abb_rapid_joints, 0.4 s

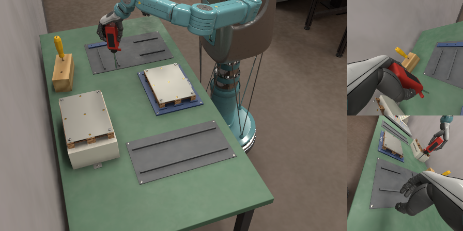R joints 86 73 -78 133 87 -56 2, 391 -199 124, 0 0 -100, 52 85 0, 26, tips 15 26 124, 24 67 126, 6 67 125. L joints 114 37 -97 84 87 -59 26, 617 155 219, 0 0 -100, -91 42 0, 36, tips 16 -21 124, 24 -72 125, 6 -72 125. Torso joints 291. Base. Camera 715 1434 1016, -19 -68 -70, -96 27 0
T_ROB_R: MoveAbsJ [86.1,73.0,-78.3,133.1,86.7,-55.7,1.6], vmax, fine, tool0;
T_ROB_R: g_MoveTo 26.3;
T_ROB_R: Set_thumb [15.3,26.1,124.3];
T_ROB_R: Set_index [23.8,67.5,125.6];
T_ROB_R: Set_middle [6.2,67.5,125.0];
T_ROB_L: MoveAbsJ [113.6,36.6,-97.3,84.3,87.0,-59.5,25.9], vmax, fine, tool0;
T_ROB_L: g_MoveTo 35.6;
T_ROB_L: Set_thumb [15.6,-21.5,124.2];
T_ROB_L: Set_index [23.7,-72.2,125.3];
T_ROB_L: Set_middle [5.8,-72.0,124.9];
Set_torso [291.0];
Set_base [0.0,0.0,0.0];

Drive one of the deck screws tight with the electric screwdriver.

T_ROB_R: MoveAbsJ [86.1,72.8,-78.4,132.8,86.7,-55.7,1.5], vmax, fine, tool0;
T_ROB_R: g_MoveTo 26.8;
T_ROB_R: Set_thumb [15.0,25.6,124.3];
T_ROB_R: Set_index [23.8,67.6,125.6];
T_ROB_L: MoveAbsJ [113.6,36.4,-97.2,83.9,87.2,-59.5,25.6], vmax, fine, tool0;
T_ROB_L: g_MoveTo 20.7;
T_ROB_L: Set_thumb [19.3,-57.1,111.1];
T_ROB_L: Set_index [21.6,-52.5,120.0];
T_ROB_L: Set_middle [5.3,-53.5,118.0];
Set_base [-100.3,-11.0,3.1];
